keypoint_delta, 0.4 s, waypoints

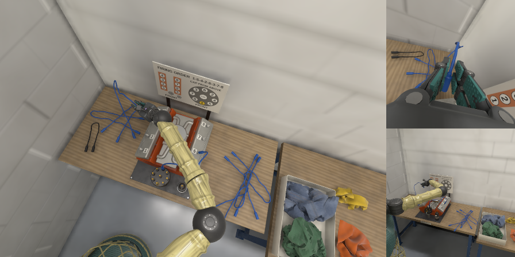R -247 916 528, -66 49 57, 57 -16 80, 15. Base. Camera 1303, 6 91 40, 100 -6 0

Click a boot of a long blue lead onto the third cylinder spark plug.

R509606519508496515491500490 B500500500
